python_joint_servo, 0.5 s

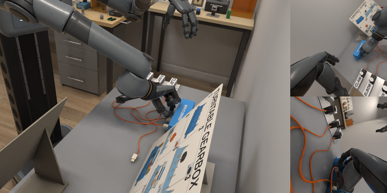R joints 97 8 -121 47 -150 -22 -141, 657 180 32, 58 29 -76, -30 94 14, 1, tips 17 33 107, 25 56 108, 6 45 63, -14 43 56. L joints 8 57 14 133 56 -97 30, 490 354 246, 0 0 -100, -100 0 0, 96, tips 17 13 122, 29 -106 123, 6 -107 125, -18 -107 121. Torso joints 618. Base. Camera 1064 -431 564, -56 62 -55, 71 70 8
right.servo_j([1.695, 0.137, -2.107, 0.816, -2.619, -0.389, -2.462])
right.gripper.move(0.001)
right.move_thumb(0.017, 0.033, 0.107)
right.move_index(0.025, 0.056, 0.108)
right.move_middle(0.006, 0.045, 0.063)
right.move_ring(-0.014, 0.043, 0.056)
left.servo_j([0.142, 0.999, 0.250, 2.317, 0.972, -1.689, 0.528])
left.gripper.move(0.096)
left.move_thumb(0.017, 0.013, 0.122)
left.move_index(0.029, -0.106, 0.123)
left.move_middle(0.006, -0.107, 0.125)
left.move_ring(-0.018, -0.107, 0.121)
torso.move(0.618)
base.move(0.000, 0.000, 0.000)

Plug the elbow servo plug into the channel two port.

right.servo_j([1.661, 0.109, -2.103, 0.726, -2.635, -0.440, -2.439])
right.gripper.move(0.000)
right.move_thumb(0.021, 0.053, 0.097)
right.move_index(0.024, 0.039, 0.096)
right.move_middle(0.006, 0.045, 0.062)
right.move_ring(-0.014, 0.043, 0.057)
left.servo_j([0.146, 0.999, 0.244, 2.307, 0.971, -1.685, 0.525])
